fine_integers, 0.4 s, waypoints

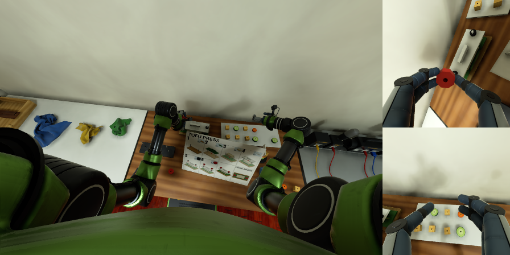R 601 -354 242, 72 11 -68, 15 -99 0, 45, tips 0 -32 145, 12 31 147, -12 31 147. L 541 97 227, 63 -18 -75, -77 -22 -60, 25, tips 0 21 144, 12 -21 146, -12 -21 146. Base. Camera 98 6 956, 47 5 -88, 10 -99 0
60105,-35430,24197,-28207,-2094,-12232,4518,0,-3171,14524,1151,3052,14653,-1151,3062,14683,54148,9660,22687,-20538,17448,-9253,2508,0,2139,14413,1152,-2063,14599,-1151,-2094,14614,0,0,0

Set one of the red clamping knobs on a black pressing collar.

60122,-35438,24182,-28202,-2095,-12234,4551,0,-3178,14519,1151,3086,14659,-1151,3096,14689,57828,3956,20566,-25777,13357,-6920,1046,0,353,13711,1151,-624,14104,-1152,-504,14026,-8,-11,-1
